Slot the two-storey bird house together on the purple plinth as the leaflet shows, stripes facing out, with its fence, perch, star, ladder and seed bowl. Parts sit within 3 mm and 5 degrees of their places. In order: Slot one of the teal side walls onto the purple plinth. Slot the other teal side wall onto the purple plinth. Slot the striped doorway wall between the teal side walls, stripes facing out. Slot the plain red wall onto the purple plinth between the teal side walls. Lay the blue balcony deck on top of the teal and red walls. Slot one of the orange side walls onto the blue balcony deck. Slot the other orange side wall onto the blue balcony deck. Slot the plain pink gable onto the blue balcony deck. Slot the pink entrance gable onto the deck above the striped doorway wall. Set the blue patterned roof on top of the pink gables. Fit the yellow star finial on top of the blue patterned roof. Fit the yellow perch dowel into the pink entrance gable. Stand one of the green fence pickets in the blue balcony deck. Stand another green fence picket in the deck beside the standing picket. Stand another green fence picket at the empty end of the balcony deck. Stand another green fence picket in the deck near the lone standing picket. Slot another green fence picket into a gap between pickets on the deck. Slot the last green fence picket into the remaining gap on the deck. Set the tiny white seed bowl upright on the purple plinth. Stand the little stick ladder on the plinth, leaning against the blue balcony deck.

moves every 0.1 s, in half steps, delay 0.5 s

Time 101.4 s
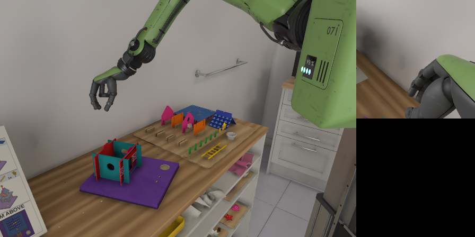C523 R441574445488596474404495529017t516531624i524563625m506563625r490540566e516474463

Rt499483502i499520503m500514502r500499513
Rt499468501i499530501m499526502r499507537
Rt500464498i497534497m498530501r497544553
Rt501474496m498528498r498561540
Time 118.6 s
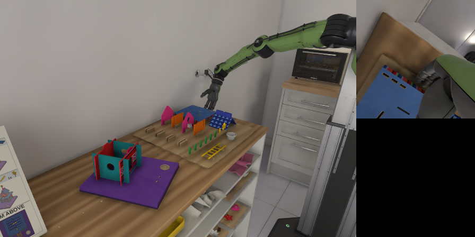C523 R538622593442534426521594527089t515495624i521599626m504599625r488599622e607541581

R500500498500500500500t500506500i500496500m500495500r500495500
hold
Rt500505500i500496500m500495500r500495500
Rt500505500i500496500m500495500r500495500
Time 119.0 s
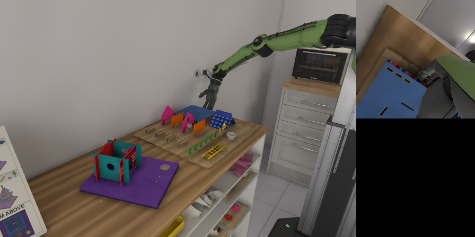C523 R536622590443534426521594527089t515495624i521599626m504599625r488599622e606540580

Rt500505500i500496500m500495500r500495500
Rt500505500i500496500m500495500r500495500
Rt500505500i500496500m500495500r500495500
R500500500t500505500i500496500m500495500r500495500
Rt500505500i500496500m500495500r500495500
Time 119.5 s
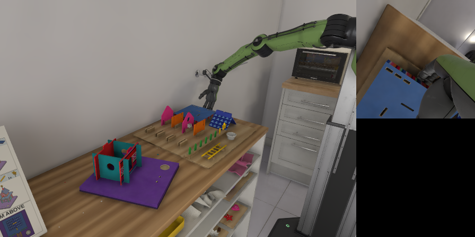C523 R535622590443535426521594527079t515501624i521595626m504594625r488594622e606540580

Rt500504500i500496500m500495500r500495500
Rt500504500i500496500m500495500r500495500
Rt500504500i500496500m500495500r500495500
Rt500504500i500496500m500495500r500495500
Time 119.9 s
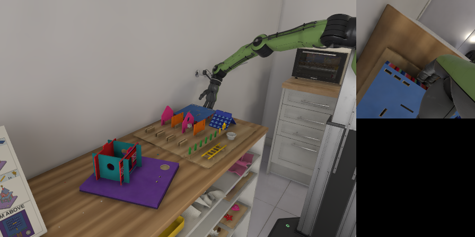C523 R536622590443534426521594527067t515506624i521590626m504588625r488588622e606540580

Rt500504500i500495500m500495500r500495500
Rt500504500i500495500m500495500r500495500
Rt500504500i500495500m500495500r500495500
Rt500504500i500495500m500495500r500495500
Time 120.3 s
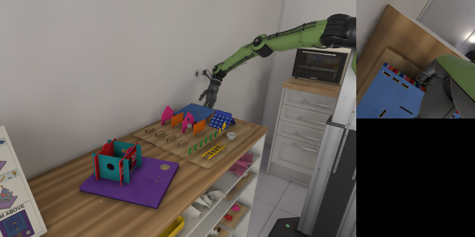C523 R536622590443534426521594527056t515512624i521584626m504581625r488582622e606540580

Rt500504500i500495500m500495500r500495500
Rt500504500i500494500m500495500r500495500
Rt500504500i500494500m500495500r500495500
Rt500504500i500494500m500495500r500495500
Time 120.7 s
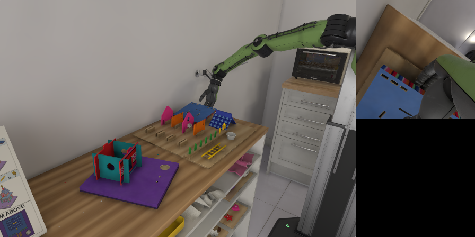C523 R536623590443534426521594527046t515516624i521579626m504575625r488576622e606540580

Rt500504500i500494500m500495500r500495500
Rt500504500i500494500m500495500r500495500
Rt500505500i500494500m500495500r500495500
Rt500505500i500494500m500495500r500495500
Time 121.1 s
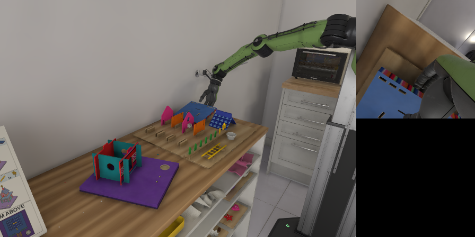C523 R536623590443534426521594527035t515521624i521572626m504569625r488570622e606540580

Rt500505500i500494500m500495500r500495500
Rt500505500i500494500m500495500r500494500
Rt500505500i500494500m500494500r500494500
Rt500501500i500493500m500494500r500494500
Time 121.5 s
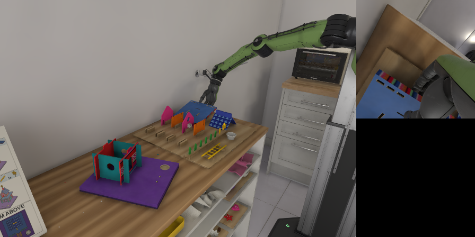C523 R536622590443534426521594527023t515526624i521565626m504563625r488564622e606540580

Rt500505499i500497499m500499499r500498499
Rt501513496i500495497m500499498r500497499
Rt502520493i499493496m500498497r500497499
Rt502520493i499491496m500496498r500497499
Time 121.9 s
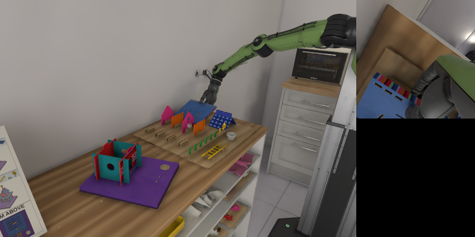C523 R536622590443534426521594527011t515532625i521557626m504557626r488557622e606540580

Ri499489496m500495498r500496498
Rt501517494i500488495
hold
Rr501497499
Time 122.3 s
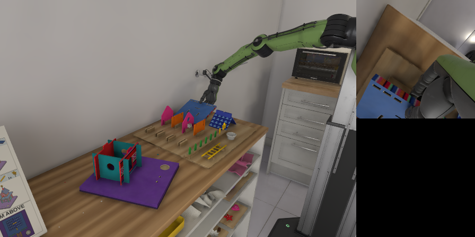C523 R535623590443534426521594527009t515531625i521554626m504555625r488555622e606540580

hold
hold
R502498502
hold
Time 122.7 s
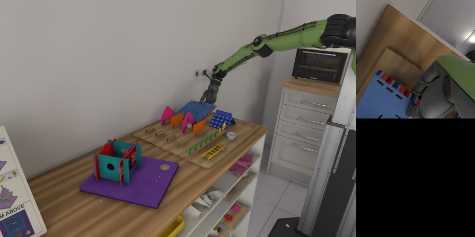C523 R535622590443534426521594527007t516534624i521556626m504555625r487554622e606540580

hold
hold
hold
hold
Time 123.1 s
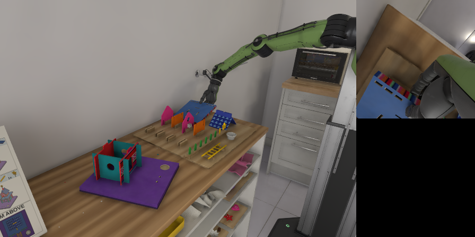C523 R536622590443534426521594527007t516533624i522555625m504555625r487554622e606540580

hold
R500496500
R500486500e500484500
R500470500t500518494i498489496r501496498e500468500
R502454498e498458500
R504444497e498452498
R502444498r500499499e498452498
R502448498e498454500
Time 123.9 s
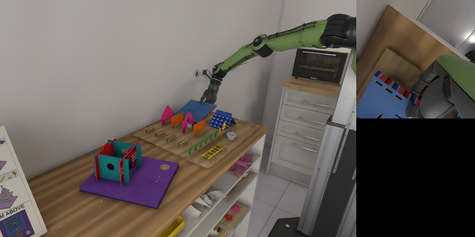C523 R536622591443534426521594527007t516533624i522555625m504555625r487554622e606540580

R504450497e500456500
R504452497e500456500
R504454497e500456500
R504460497e502458500
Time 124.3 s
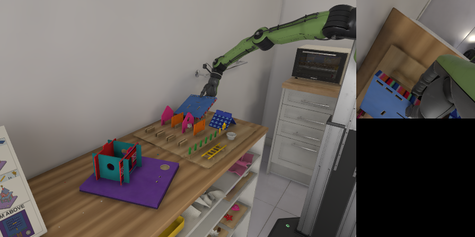C523 R535612591443534425522594527007t516533624i520555626m504554625r488552621e606531580

R504472497e504464501
R502486498
Rt499518494m500497499r500499500
hold
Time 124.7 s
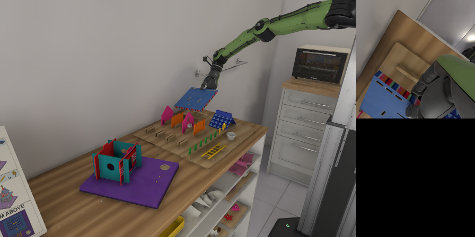C523 R535602591443534425522594527007t516533624i520555626m504554625r488553621e605521580

hold
R500498500
R501496496498500498500
R498488482489500495500
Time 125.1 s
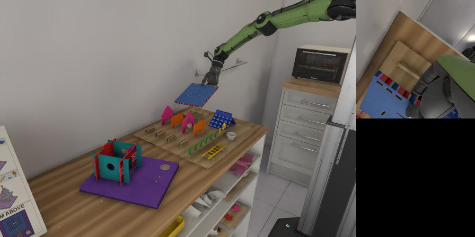C523 R536597590443535426521594527007t516533624i520555626m504554625r488553621e606514580

R494478469481498494500
R492466455472498490500
R493458446468498486500
R494452442466496484500
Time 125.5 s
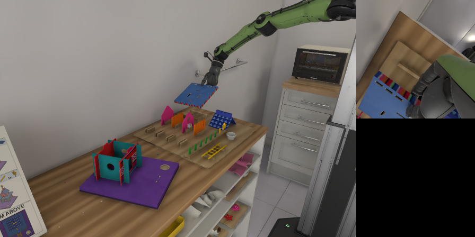C523 R536597590443535426522594527007t515533624i520555626m504555625r487554622e606514580

R496450442466494484500
R501446445467492482500
R503444447467492482500
R503442449469492480500
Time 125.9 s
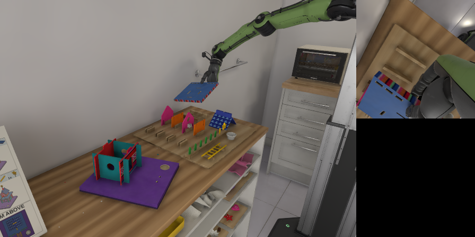C523 R534591583445526421528595512007t515533624i520555626m504555625r487554622e604514579

R504442451469490478500
R506440451471488478500
R508438453473488477500
R508434453475488477500
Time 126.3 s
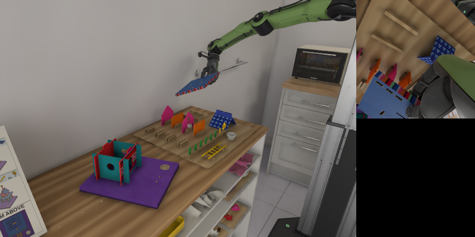C523 R534580571451513414541591491007t515533624i520555626m504555625r487554622e601513576

R508436453476486475500
R505438447480484472500
R496446440484486472500
R478464426492494473500
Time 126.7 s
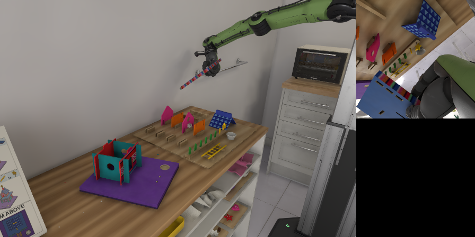C523 R535567560459502409557579476007t515533624i520555626m504555625r487554622e597513573

R464488414501502478500
R454518413511510489500t499518494i500489496m501496498r500497499
R449542422518520500500
R447558436521526507500
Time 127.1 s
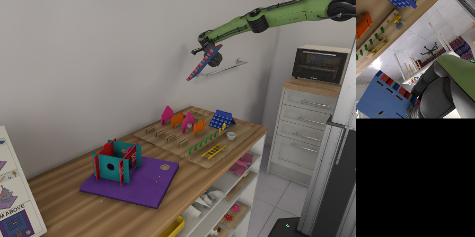C523 R536553549468495405573562472007t515533624i520555626m503555625r487554622e593510570

R451564448524528511500
R456564457524528513500
R461562467524528515500
R467562476526526517500
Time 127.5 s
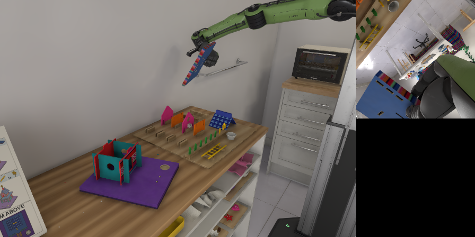C523 R528554531465502407580552471007t515533624i520555626m504555625r487554622e589506567

R474558483526526517500
R479554491526526517500
R483552496526524517500
R488548502528522516500
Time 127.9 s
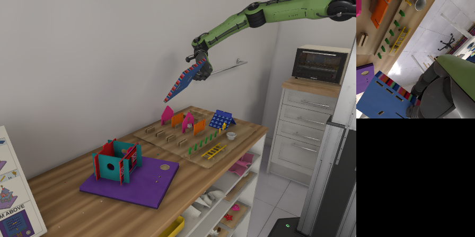C523 R518567520447513416569563465007t515533624i520555626m504555625r487554622e588504566

R493542505528522516500
R497536508528522516500
R502532514528520516500
R506526517528518516500
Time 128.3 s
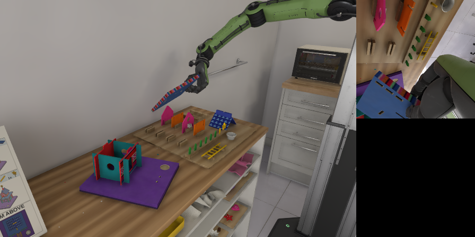C523 R511579517430519431554577467007t515533624i520555626m504555625r487554622e588503567

R511520521528518516500
R515516524528518516500
R520512528530518516500
R524506527530518516500
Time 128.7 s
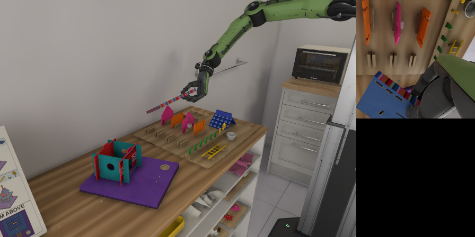C523 R510588519418522447539589477007t515533624i520555626m504555625r487554622e588503567

R526500529530518516500t499519493m500497499r501497499
R529496533530516514500
R531492532530514512500
R526490525524512511500
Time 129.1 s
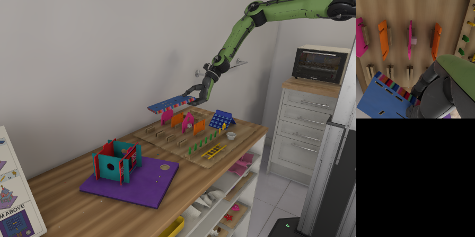C523 R512592524409520463525597492007t515533624i520555626m504555625r487553622e589503568

R518490516515508508500
R509494507506504503500
hold
hold
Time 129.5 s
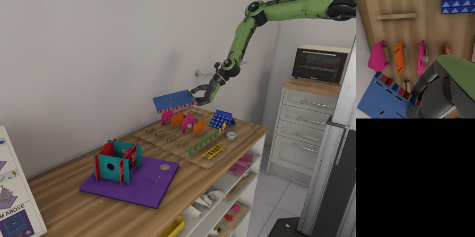C523 R517592532404517479514598512007t515533624i520555626m504555625r487553622e590503569

hold
B502500500
B509500500
B519500500
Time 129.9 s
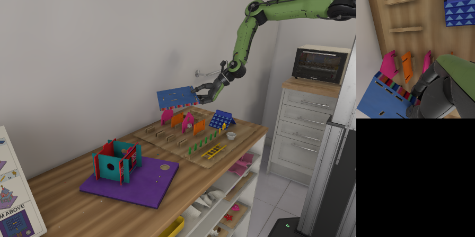C523 R520591535402514485511597521007t515533624i521555626m504555625r488554622e589502568

B529500500
B538500500
B546500500
B553500499
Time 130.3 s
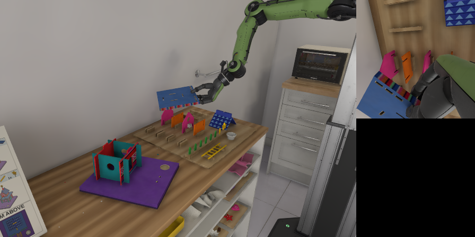C523 R520591535402514485511597521007t515533624i521555626m504555625r488554622e589502568

B559500499
B564500499
B567500500
B569500500
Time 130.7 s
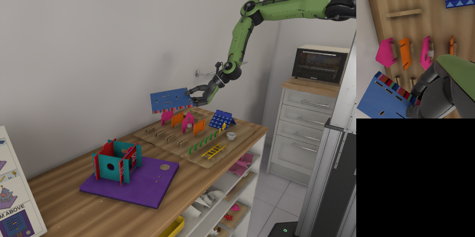C523 R512591524402514485511597521007t515533624i521555626m504555625r488554622e582502559

B569500500
B568500499
B566500499
B563500499
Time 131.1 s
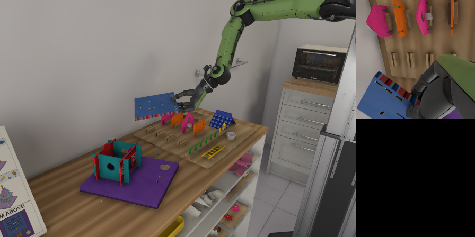C523 R496591504402514485511597521007t515533624i521555626m504555625r488554622e567502539

B557500500
B551500500
B544500500
B536500499
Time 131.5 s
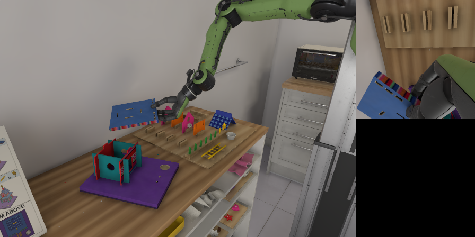C523 R478591480402514486511597521007t515533624i521555626m504555625r488554622e549502516

B526500500
B517500500
hold
hold
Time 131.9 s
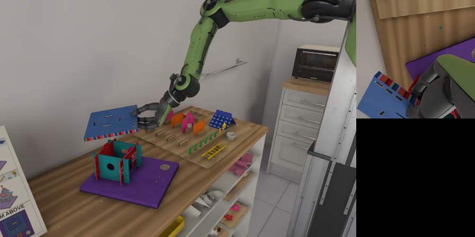C523 R463591461402514486511597521007t515533624i521555626m504555625r488554622e534502496

hold
hold
hold
hold
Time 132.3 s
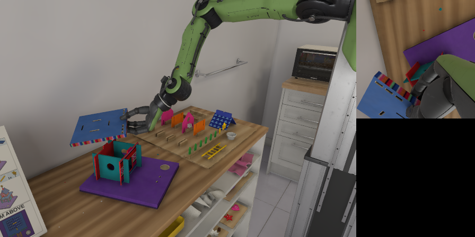C523 R456591453402514486511597521007t515533624i521555626m504555625r488554622e526502487

R507490489499506504500
R516478482495512511500
R524466471494520515500
R529456462492524517500
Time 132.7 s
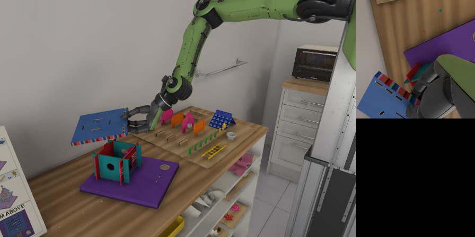C523 R457591454402514486511597521007t515533624i520555626m504555625r488554622e526502487

R534450455492526517500
R538446453492528515500
R544440454491530511500
R547438457491528509500
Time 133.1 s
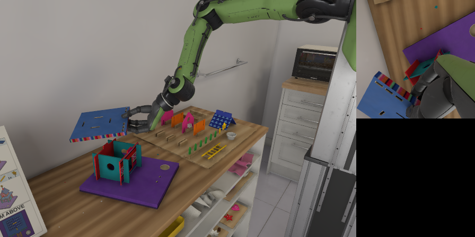C523 R459588451401509492508598519007t515533624i521555626m504555625r488553622e527503487

R540448468493522507500
R526464482495514505500
R511480494
R502492500t500518494
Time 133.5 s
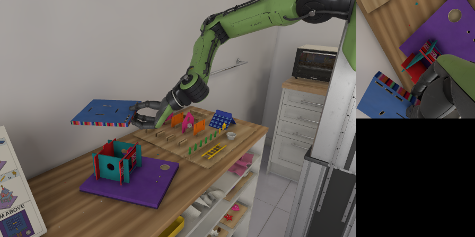C523 R467578443401499512501599512007t515533624i521555626m504555625r488553622e534516490

hold
hold
hold
hold
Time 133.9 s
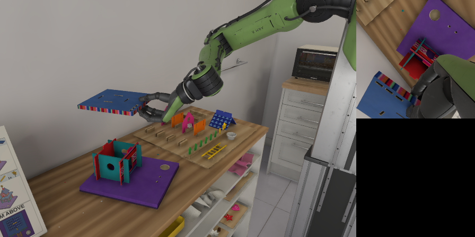C523 R475568437403497526499600506007t515533624i521555626m504555625r488554622e538528487

hold
R500498500
hold
hold
R500502500
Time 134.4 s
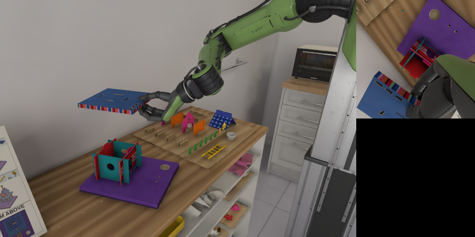C523 R475568437403497526499600506007t515533624i520555626m504555625r488553622e537527487

R500510500500502500500e500516498
R500524500e500530498
R500538498e500540500
R500548500e502544500
R502556500e504550501
R502552500e504548501
R502548498e502546500
